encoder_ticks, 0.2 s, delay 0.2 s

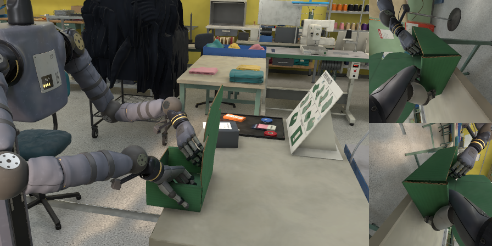R joints 49 45 -75 101 -137 32 142, 574 -119 24, 66 -9 -74, 6 100 -7, 7, tips 14 32 124, 21 54 125, 4 54 125, -13 53 122, -27 52 108. L joints 18 24 -21 100 54 -57 -88, 582 125 47, 71 -4 -71, 5 100 0, 18, tips 16 -40 123, 21 -75 125, 4 -72 125, -13 -68 121, -27 -73 109. Torso joints 700. Base. Camera 711 -1015 591, -15 93 -34, 99 17 2
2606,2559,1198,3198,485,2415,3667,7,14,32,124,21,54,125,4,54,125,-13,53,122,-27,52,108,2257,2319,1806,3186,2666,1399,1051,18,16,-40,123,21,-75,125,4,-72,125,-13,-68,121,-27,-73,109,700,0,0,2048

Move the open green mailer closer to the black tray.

2592,2555,1201,3190,459,2405,3672,0,13,66,109,20,38,118,4,48,123,-11,49,120,-26,51,108,2247,2317,1828,3175,2726,1421,1032,0,19,-65,111,20,-63,123,4,-62,122,-13,-67,120,-27,-73,109,700,0,0,2048
